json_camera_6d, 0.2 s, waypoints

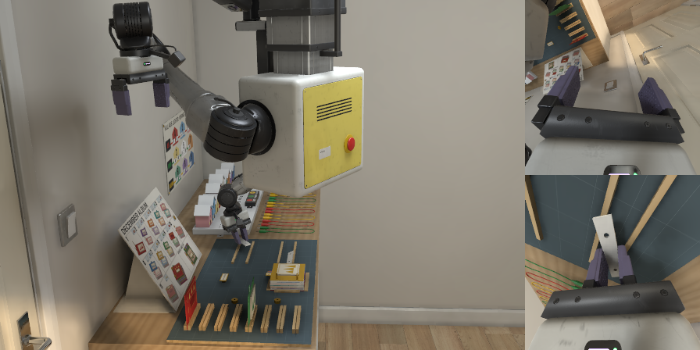R -79 234 2137, 27 93 26, -87 35 -34, 19. L -252 -148 1228, 7 96 27, -62 25 -74, 94. Base. Camera 855, -3 -96 -27
{"right": {"position": [-0.079, 0.234, 2.137], "rotation": [0.406, 0.134, -0.904, -0.873, 0.348, -0.341], "gripper": 0.019}, "left": {"position": [-0.252, -0.148, 1.228], "rotation": [0.780, 0.116, -0.614, -0.622, 0.248, -0.743], "gripper": 0.094}, "base": [0.000, 0.000, 0.000]}

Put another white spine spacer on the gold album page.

{"right": {"position": [-0.052, 0.242, 2.077], "rotation": [0.563, 0.098, -0.821, -0.793, 0.344, -0.503], "gripper": 0.000}, "left": {"position": [-0.252, -0.148, 1.227], "rotation": [0.780, 0.116, -0.615, -0.622, 0.248, -0.743], "gripper": 0.094}, "base": [0.000, 0.000, 0.000]}
